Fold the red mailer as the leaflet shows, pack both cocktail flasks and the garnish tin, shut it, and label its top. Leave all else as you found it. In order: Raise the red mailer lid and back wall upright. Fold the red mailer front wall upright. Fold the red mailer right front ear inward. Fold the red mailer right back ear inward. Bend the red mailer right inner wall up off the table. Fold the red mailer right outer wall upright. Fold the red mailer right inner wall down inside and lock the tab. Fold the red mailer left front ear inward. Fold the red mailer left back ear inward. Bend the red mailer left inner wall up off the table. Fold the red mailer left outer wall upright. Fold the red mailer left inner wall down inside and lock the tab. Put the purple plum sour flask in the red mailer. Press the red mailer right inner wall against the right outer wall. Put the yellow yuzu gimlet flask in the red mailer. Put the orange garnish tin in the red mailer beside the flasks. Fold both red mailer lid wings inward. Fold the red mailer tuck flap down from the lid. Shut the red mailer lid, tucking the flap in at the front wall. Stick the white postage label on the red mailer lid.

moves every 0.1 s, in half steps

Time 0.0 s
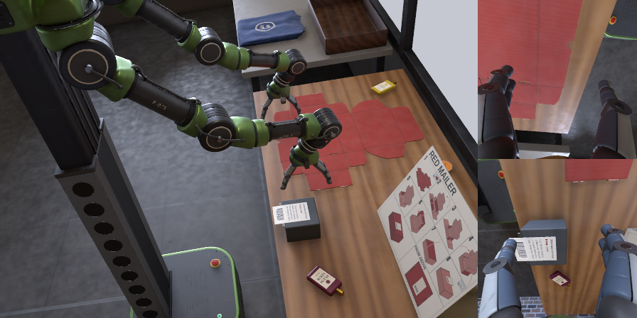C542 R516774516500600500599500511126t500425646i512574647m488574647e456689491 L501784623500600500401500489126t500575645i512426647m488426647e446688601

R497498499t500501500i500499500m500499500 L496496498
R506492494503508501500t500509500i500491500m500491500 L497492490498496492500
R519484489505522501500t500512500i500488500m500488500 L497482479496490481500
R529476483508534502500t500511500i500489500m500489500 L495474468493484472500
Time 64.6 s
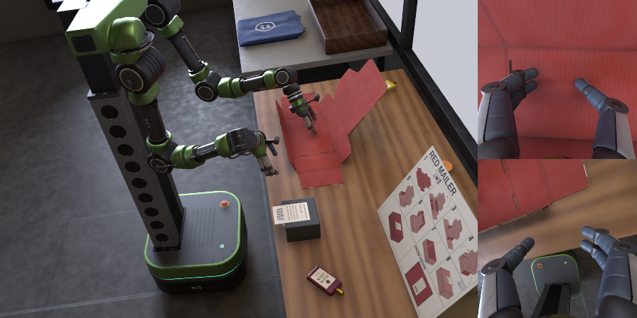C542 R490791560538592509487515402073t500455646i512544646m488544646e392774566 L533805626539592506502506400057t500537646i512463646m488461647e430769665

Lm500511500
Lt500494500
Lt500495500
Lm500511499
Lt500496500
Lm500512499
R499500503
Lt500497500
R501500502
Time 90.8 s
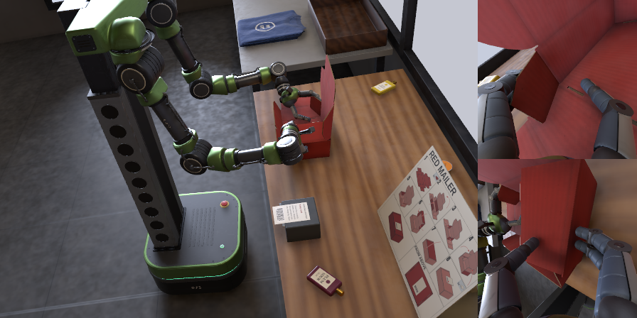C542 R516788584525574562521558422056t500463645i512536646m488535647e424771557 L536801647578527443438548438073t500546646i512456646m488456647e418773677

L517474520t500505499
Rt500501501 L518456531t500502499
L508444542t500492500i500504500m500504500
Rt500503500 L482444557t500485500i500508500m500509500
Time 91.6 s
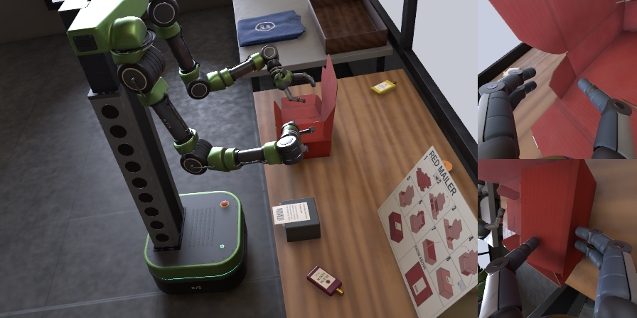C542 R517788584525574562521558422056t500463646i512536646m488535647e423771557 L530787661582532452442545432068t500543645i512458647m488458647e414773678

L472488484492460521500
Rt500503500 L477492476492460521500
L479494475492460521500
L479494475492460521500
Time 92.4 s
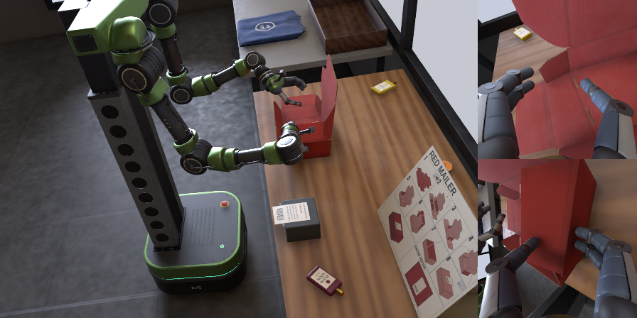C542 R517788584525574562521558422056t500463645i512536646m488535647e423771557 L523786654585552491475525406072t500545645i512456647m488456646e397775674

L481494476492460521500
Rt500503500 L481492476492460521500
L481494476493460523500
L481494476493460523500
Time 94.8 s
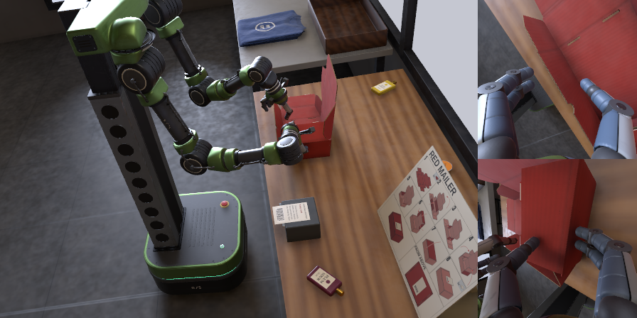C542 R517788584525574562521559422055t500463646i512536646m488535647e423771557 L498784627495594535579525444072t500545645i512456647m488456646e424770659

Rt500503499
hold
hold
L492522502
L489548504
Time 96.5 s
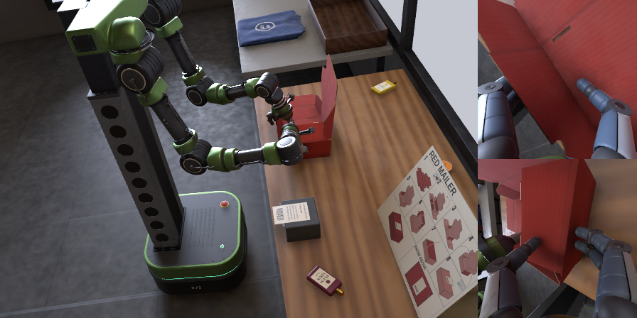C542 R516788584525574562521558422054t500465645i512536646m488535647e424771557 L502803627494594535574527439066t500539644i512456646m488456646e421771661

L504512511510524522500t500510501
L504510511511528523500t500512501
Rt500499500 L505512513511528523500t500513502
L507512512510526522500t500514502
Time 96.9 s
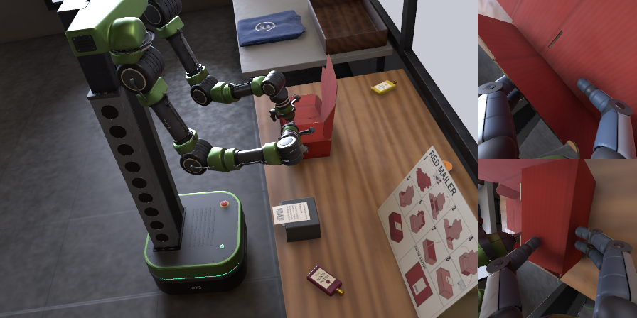C542 R516788584525574562521558421054t500464645i512536646m488535647e424771557 L504802628491591540560537429067t500540645i512456647m488456646e426770659

L503514510509518516500
Lt500515501
Rt500499500 Lt500516500
Lt500517500
Lt500518500
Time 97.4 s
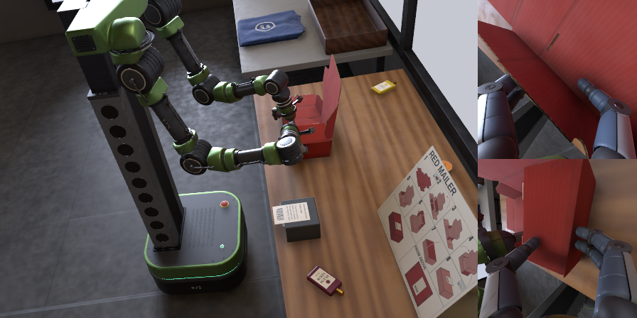C542 R516788584525574562521558421055t500463645i512536646m488536647e424771557 L504801628490590541555540426068t500541645i512456647m488456646e428769658

R501500502498500501500 Lt500519500
R501502506493502500500 Lt500520500
R502504511484506496500
R501506513474510495500 Lt500521499
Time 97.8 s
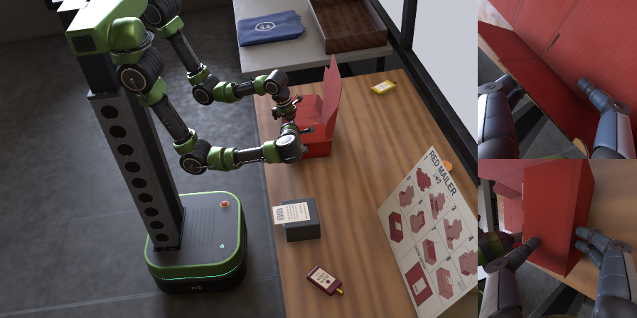C542 R516788585527577558520555419056t500463645i512536646m488536647e423771558 L504801629490590542554540426069t500542646i512456647m488456646e428769658

R502508515466512494500 Lt500521499
R502506511475510496500 Lt500522498
hold
Lt500523498
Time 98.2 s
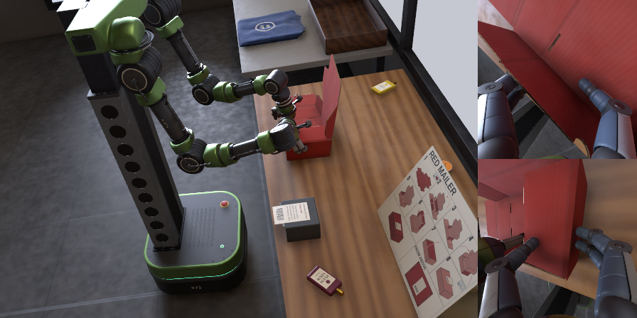C542 R516789586532584544516541410056t500463645i512536646m488536647e420772560 L504801629490590542554540426070t500543645i512456647m488456646e428769658

Rt500501501
Lt500523498
R503504501497500499500t500504500i500496500m500496500
R503514501485506497500t500505500i500495500m500495500 Lt500524498
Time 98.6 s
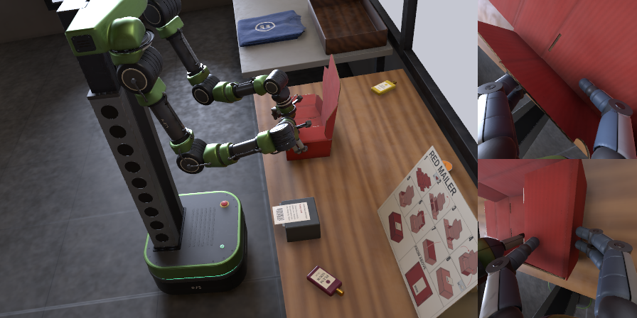C542 R517789586532584544516541410056t500463646i512536647m488535647e420772560 L504801629490590542554540426070t500543645i512456647m488456646e428769658

R504526502470512497500i500495500m500495500
R504534502462516494500t500505500i500495500m500501500 Lt500525498
R506538503458516495500t500501500i500495500m500502500
R507538500458518495500i500495500m500502500
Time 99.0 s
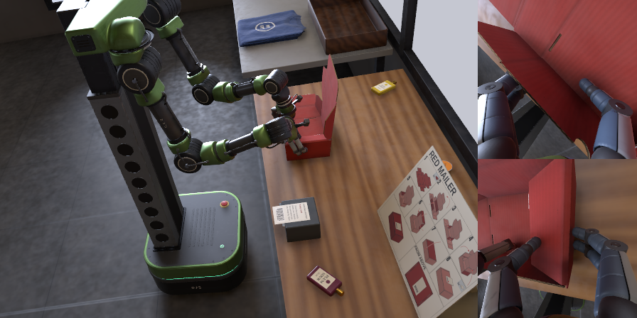C542 R517794586537590524510522403049t500466646i512530647m488533647e416773562 L504801629490590542554540426071t500544646i512456647m488456646e428769658

R505534501459518494500t500506498i500496499m500495499 Lt500525497
R504530500466516494500t500508498i500498499m500494499 Lt500526497
R503524498474510495500t500507499i500498499
R502516496486506496500t500505500i500498500m500496500
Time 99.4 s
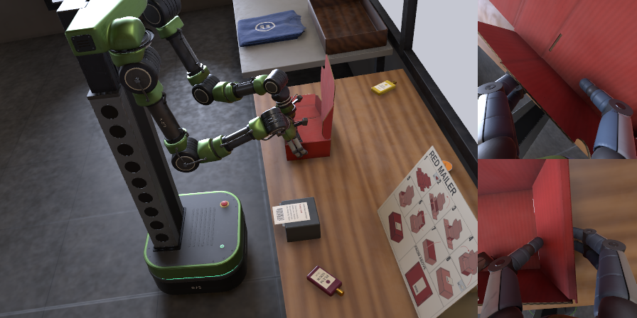C542 R518799585541591500501500400040t500470644i512526646m488529646e413773564 L504801629490590542554540426071t500544646i512456647m488456646e428769658

R500510493498502497500t500504500i500498500m500497500 Lt500526497
R502506492505498497500t500504500i500497500m500497500
R501504490507496496500t500504500i500497500m500497500
R502502492506496499500i500497500 Lt500527497
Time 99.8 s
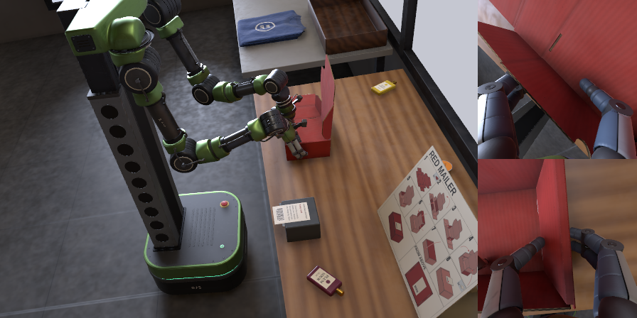C542 R518801584543590501501500400035t500472645i512524646m488525646e411774564 L504801629490590542554540426071t500544646i512456647m488456646e428769658

Rt500505500m500498500
Rt500505499i500498500m500498500
Rt500506499i500497500m500497500 Lt500527496
R502502499t500507498i500496499m500496499 L502502499500500500500
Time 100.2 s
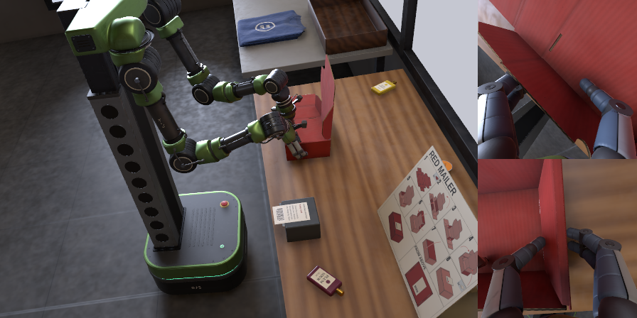C542 R518801584544590503502502400031t500474645i512521646m488523646e411774564 L504801629490590542554540426071t500544646i512456647m488456646e428769658

Rt500508498i500496499m500496499 Lt500528496
Rt500508498i500494499m500496499 Lt500523497
Rt500508498i500494499m500496499 Lt500514498
Rt500508498i500492498m500494499 Lt500510498
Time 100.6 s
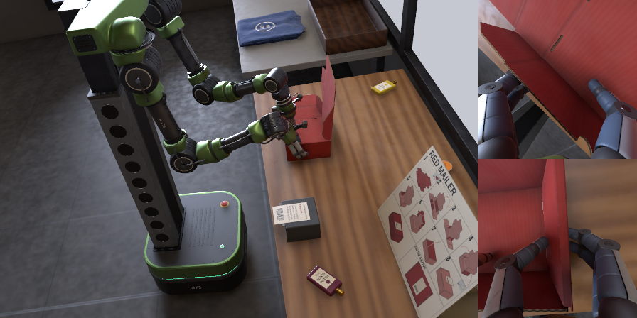C542 R518801584543590503502502400025t500479644i512520646m488520645e411774564 L505800629491591540555538425086t500559645i512456647m488456646e428769659

Rt500508498i500491498m500493499 Lt500507499
Ri500490497m500492498 L497512502505500504500t500504499
R498498501504498500500t500508498i500489497m500491498 L495526503510500508500t500502500
R497496499509496499500t500509497i500488496m500491497 L491534505513500511500t500499500
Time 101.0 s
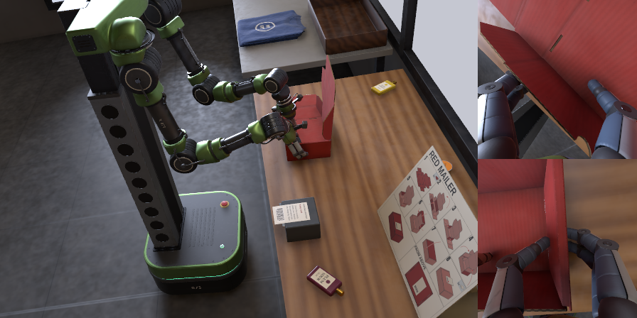C542 R518801583544590503502502400021t500481644i512519646m488519645e411774564 L505800629491591540555538426085t500558645i512455647m488456646e428769658

R497498495513494499500t500510497m500490497 L491536508t500498501
R497498495514492501500t500511496i500487496m500489497 Lt500498501
R497496495512492500500t500513496i500487496 Lt500497502i500503500
R498494497510494501500t500515495m500490497 Lt500496502i500504500
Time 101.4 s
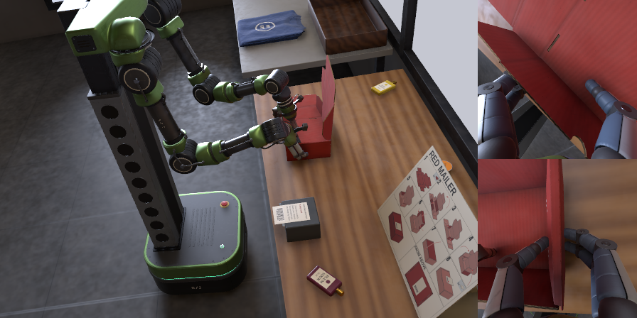C542 R518801583543589512506511401019t500480645i512516645m488516645e411774563 L505801628491591540555538426081t500553644i512453646m488456646e428768658

R498494497509496499500t500517494i500487496m500490497 Lt500495502i500505500
R497494499509496499500t500518492i500487495m500489496 L486532515t500494503i500506500
R497496499512494500500t500520492i500486495m500488496 Lt500493503i500507500
R497498499514492501500 Lt500491503
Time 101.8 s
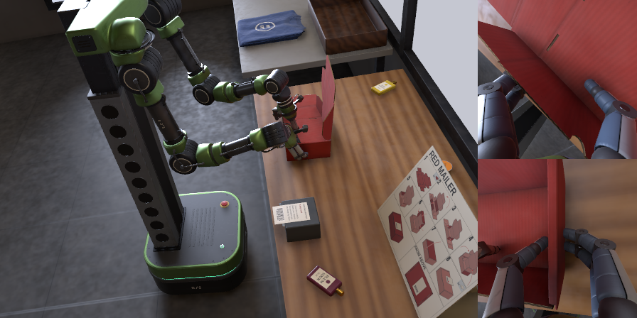C542 R518801582543588518509516402019t500480645i512516645m488515645e412774562 L505801627491591540555538426080t500552645i512452646m488456646e428769658

R498496497521488500500t500521491i500485494m500487495 Lt500490502i500508500
R498494497528486500500 L484528516t500489502
R497492495531486501500t500523490i500484494m500487495 L482518517t500489502i500509500
R498490497528486500500 L481504516t500489502i500509500
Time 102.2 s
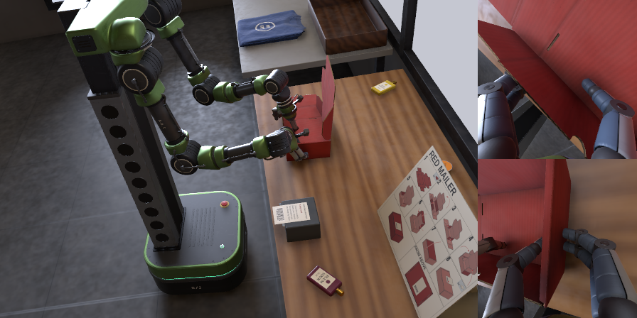C542 R517800582541585534515531406019t500480645i512515645m488515645e414773561 L505801628491591541555539426073t500546646i512455646m488456646e428769658

R498490497518490499500t500525489i500483494m500486495 L482490513i500507500
R499488498 L483480507
Rt500527487m500485495 Lt500499500i500501500
Rt500528486i500482493m500485494 L494490501t500502499i500499500
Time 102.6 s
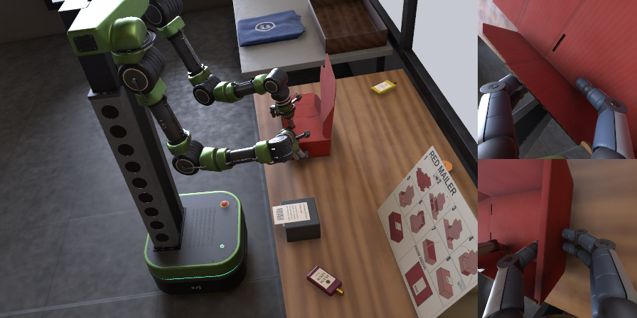C542 R518799582540582542519537409018t500479646i512515645m488515645e415773560 L502799629487589544553544428063t500539647i512461646m488456646e428769658

Lt500503499i500498500
Rt500529485i500481492m500484493 Lt500504499i500497500
Lt500505499i500497500
Rt500530484i500480492m500482493 Lt500505499i500497500
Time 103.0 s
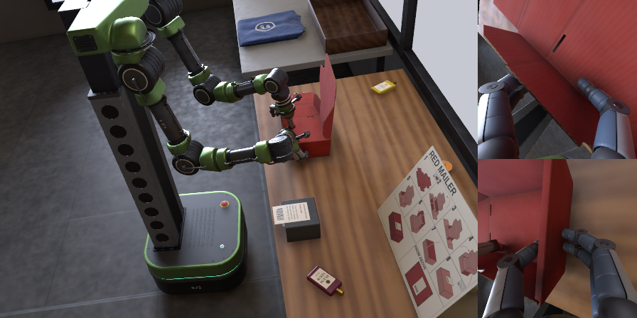C542 R518799582540582542519537409018t500480645i512515645m488515645e415773560 L502798629487588545553545428067t500542646i512459646m488456646e429768657

Lt500505499i500497500
R497500502498500501500t500518493i500488496m500490497 Li500497500
R496502505491504501500t500502500i500499500m500499500 Lt500504500
R495504507484508500500t500498500i500501500m500501500 Li500498500
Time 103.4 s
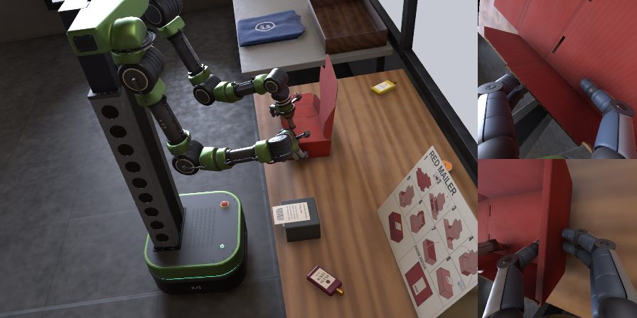C542 R517799582540583539518535408019t500479646i512515645m488515645e415773560 L502798629487588545553545428073t500546645i512456646m488456646e429768657

R494504510480512498500t500497500i500503500m500503500 Lt500501500
R493506511478512499500t500497500i500503500m500503500 L498498501t500499500i500500501
R494506510477512500500t500498500i500503500 Li500501500
R494506510477512500500m500501500 Li500501500
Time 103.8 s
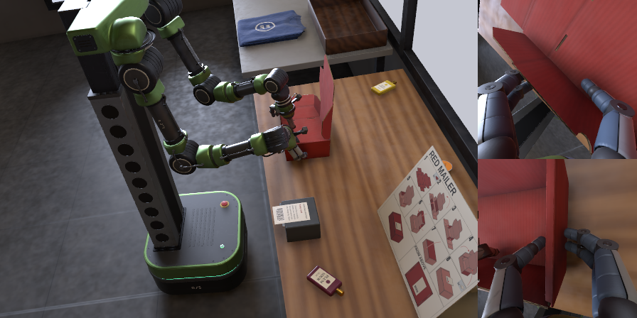C542 R517800583542587525511522403028t500474646i512519646m488519645e411774562 L502798629487588545553545428074t500547645i512455647m488456646e429768657

R494508510477512500500t500500499 Lt500499500
R496506509478510499500m500500499
R497504506t500501499
Ri500499499
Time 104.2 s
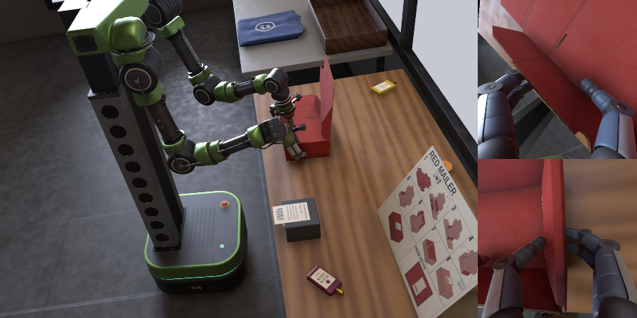C542 R516802584544589511505510401030t500474645i512520646m488520645e409774563 L502798629487588545553545428073t500546645i512455647m488456646e429768657

hold
Rt500502500
Rt500501500i500502501m500503502
Rt500507498i500497500m500498500
R499500498503498501500t500518494i500488497m500489497
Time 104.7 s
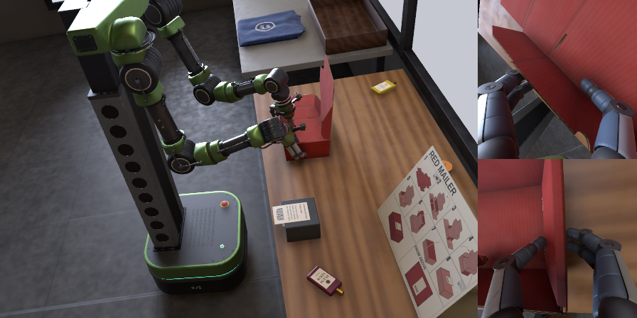C542 R516802584544589511505509401030t500475645i512521646m488522646e409774563 L502798629487588545553545428073t500546645i512455647m488456646e429768657

R501502495t500528487i500479492m500479492
R503500494504498500500t500526488i500478491m500479492
R503500494t500525488i500477491m500478492
R502500496504498500500
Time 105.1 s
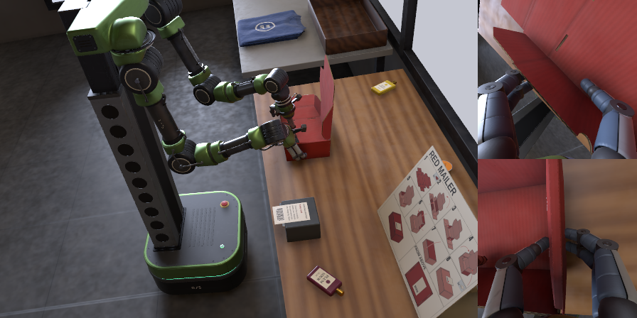C542 R517802583543589513506511401019t500481643i512517645m488517644e409774563 L502798629487588545553545428073t500546645i512455647m488456646e429768657

R502500496504496500500
R502502496t500525488m500480492
R501502495507496500500
R500500496512494500500
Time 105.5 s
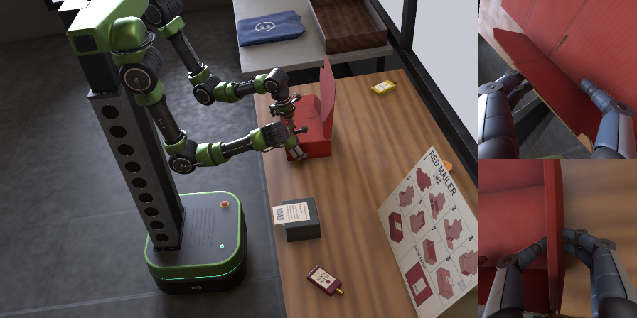C542 R518802583543589516508514401015t500483643i512514644m488515644e411774563 L502798629487588545553545428073t500546645i512455647m488456646e429768657

R498498497516492500500
R498496497518490499500t500524488i500480491m500481492
R498494497519490501500
R498492497519490501500
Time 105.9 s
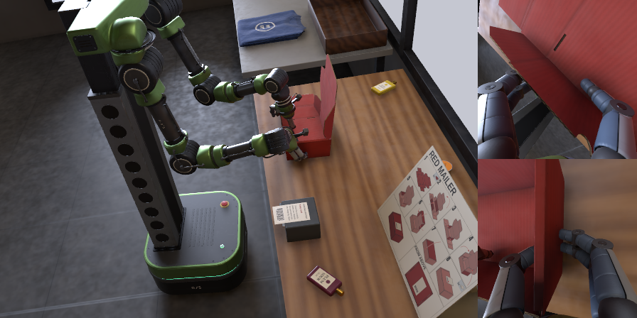C542 R517802582542587527513524404005t500488641i512510643m488510643e412774562 L502798629487588545553545428073t500546645i512455647m488456646e429768657

R499494498516492500500
R497496499
hold
Rt500521490i500483493m500485494
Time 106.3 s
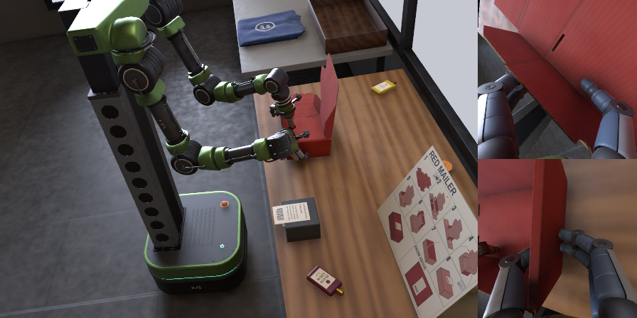C542 R517801582541585534516530406005t500488641i512510643m488510643e413773561 L502798629487588545553545428073t500546645i512455647m488456646e429768657

hold
hold
Rt500523489i500482492m500484494
hold
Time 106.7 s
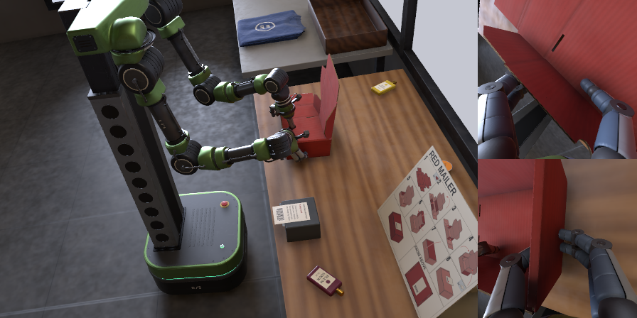C542 R517801582541585534516530406005t500488643i512509644m488509643e413773561 L502798629487588545553545428073t500546645i512455647m488456646e429768657

R498496504
hold
hold
Rt500523487i500481491m500483493
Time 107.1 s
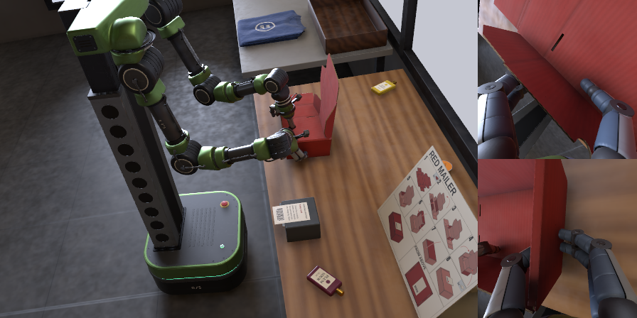C542 R517801582541585534516530406005t500488643i512509644m488509644e413773561 L502798629487588545553545428073t500546645i512455647m488456646e429768657

hold
hold
L489468502t500495500i500505500m500505500
L483440498499500498500
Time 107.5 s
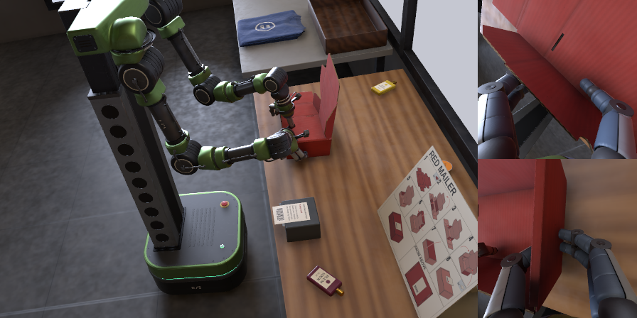C542 R517801582541585534516530406005t500488643i512509644m488509644e413773561 L501795629487588545553545428069t500544645i512457647m488458646e429768657

L490430487493500495500t500495500i500505500m500505500
L504442475482500490500t500495500i500505500m500505500
L521462465474502487500t500495500i500505500m500505500
L531478461469502486500t500495500i500505500m500505500
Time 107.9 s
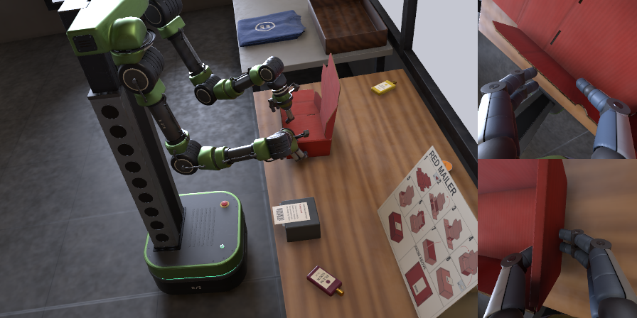C542 R517801582541585534516530406005t500488643i512509644m488509644e413773561 L503786624493593535555533423058t500538645i512462647m488464646e430768656

L537488460466502485500t500495500i500499500m500505500
L537490457465500484500t500495500i500499500m500505500
L537490457464500482500t500495500m500505500
L537490457464500482500t500495500i500500499m500505500
